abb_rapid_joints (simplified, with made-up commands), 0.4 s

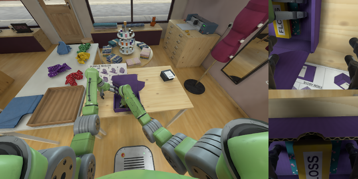R joints -29 13 21 69 134 128 71, 490 31 15, 1 0 -100, -4 100 0, 126, tips 18 -71 147, 18 71 146, -18 71 147, -18 -70 147. L joints 4 -1 68 40 68 -137 -35, 554 167 138, 2 -26 -96, -4 96 -26, 126, tips 19 71 147, 18 -71 147, -18 -74 145, -18 71 147. Torso joints 734. Base. Camera 107 -4 774, 61 -4 -79, -7 -100 0
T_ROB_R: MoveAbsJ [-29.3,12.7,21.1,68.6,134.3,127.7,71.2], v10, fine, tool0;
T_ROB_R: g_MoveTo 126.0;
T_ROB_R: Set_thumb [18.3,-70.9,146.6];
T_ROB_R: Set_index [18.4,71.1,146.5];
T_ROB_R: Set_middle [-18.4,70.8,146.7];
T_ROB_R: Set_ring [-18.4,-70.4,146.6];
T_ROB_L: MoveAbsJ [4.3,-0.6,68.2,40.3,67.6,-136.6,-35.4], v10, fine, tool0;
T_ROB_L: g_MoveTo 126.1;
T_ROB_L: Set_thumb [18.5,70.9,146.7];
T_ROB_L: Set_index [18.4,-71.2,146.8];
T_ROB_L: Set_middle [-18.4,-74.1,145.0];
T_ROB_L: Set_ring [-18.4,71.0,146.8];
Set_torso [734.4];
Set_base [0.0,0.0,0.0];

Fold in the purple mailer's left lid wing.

T_ROB_R: MoveAbsJ [-29.1,12.9,20.4,68.3,135.1,126.6,71.5], v10, fine, tool0;
T_ROB_R: g_MoveTo 111.0;
T_ROB_R: Set_thumb [18.2,-66.9,147.6];
T_ROB_R: Set_index [18.4,69.1,147.3];
T_ROB_R: Set_middle [-18.4,71.3,146.6];
T_ROB_R: Set_ring [-18.4,-70.0,147.2];
T_ROB_L: MoveAbsJ [8.4,-19.2,80.5,48.1,72.0,-142.4,-34.6], v200, fine, tool0;
T_ROB_L: Set_thumb [18.5,70.8,146.7];
T_ROB_L: Set_index [18.4,-70.8,146.9];
T_ROB_L: Set_middle [-18.4,-71.3,146.2];
T_ROB_L: Set_ring [-18.4,70.9,146.9];
Set_base [0.0,0.1,0.0];
